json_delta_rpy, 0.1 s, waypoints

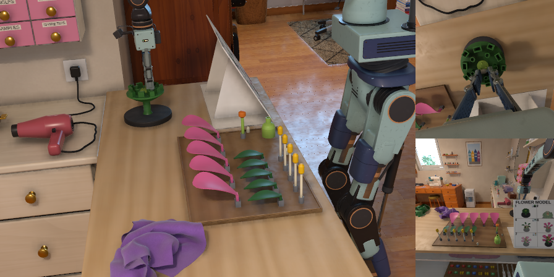R 706 -90 904, 0 0 -100, 8 -100 0, 20. Base. Camera 650 1708 1527, -6 -90 -42, -99 10 -7

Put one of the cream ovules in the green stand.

{"arm": {"position": {"x": -0.5, "y": 0.0, "z": 0.0}, "rotation": {"roll": -0.2, "pitch": -0.4, "yaw": -0.4}, "grip": 0.10}, "base": {"forward": 0.1, "left": 0.1, "turn_left": 0.0}}
